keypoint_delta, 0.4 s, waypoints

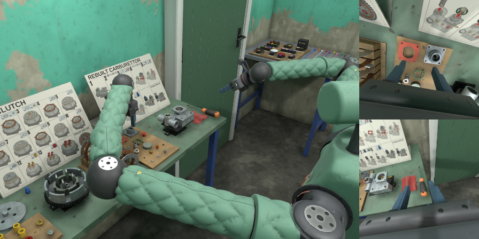R 235 610 1308, -62 62 49, 62 0 78, 48. L -220 712 1101, 0 100 0, 62 0 79, 67. Base. Camera 1626, 1 52 86, 100 -2 0

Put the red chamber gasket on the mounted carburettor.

R500500500 L464520483498500501498500501 B500500500
